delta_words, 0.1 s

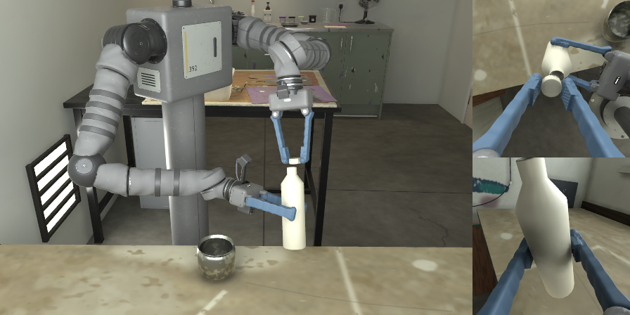R 142 535 895, 83 2 -55, -53 -29 -80, 49. L 143 416 950, 8 94 -33, -89 22 41, 28. Camera 681, 0 40 92, 100 0 0

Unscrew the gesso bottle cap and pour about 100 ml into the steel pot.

R left 39 up 43 near 25 tipnear 6 ccw 2 tipleft 7 close 6 L right 9 up 35 near 9 tipaway 1 cw 4 tipright 4 close 10
